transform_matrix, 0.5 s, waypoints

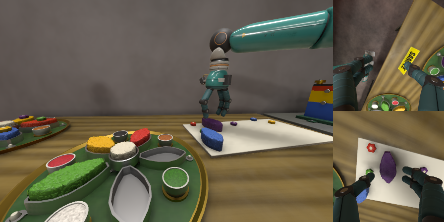R 524 -299 69, 1 0 -100, 21 -98 0, 61, tips 0 -40 146, 12 39 146, -12 38 147. L 304 442 153, 0 1 -100, 99 17 0, 70, tips 0 44 145, 12 -43 146, -12 -43 147. Base. Camera 187 -25 171, 94 -26 -23, -26 -96 0
right matrix: 0.977 0.215 0.007 0.524 0.215 -0.977 0.001 -0.299 0.007 0.001 -1.000 0.069; gripper: 0.061; thumb: 0.000 -0.040 0.146; index: 0.012 0.039 0.146; middle: -0.012 0.038 0.147
left matrix: -0.171 0.985 -0.002 0.304 0.985 0.171 0.007 0.442 0.007 -0.001 -1.000 0.153; gripper: 0.070; thumb: 0.000 0.044 0.145; index: 0.012 -0.043 0.146; middle: -0.012 -0.043 0.147
base: 0.000 0.000 0.000

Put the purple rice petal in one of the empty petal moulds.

right matrix: 0.978 0.207 0.000 0.524 0.207 -0.978 0.004 -0.297 0.001 -0.004 -1.000 0.047; gripper: 0.046; thumb: 0.000 -0.032 0.146; index: 0.012 0.031 0.146; middle: -0.012 0.030 0.147
left middle: -0.012 -0.044 0.147
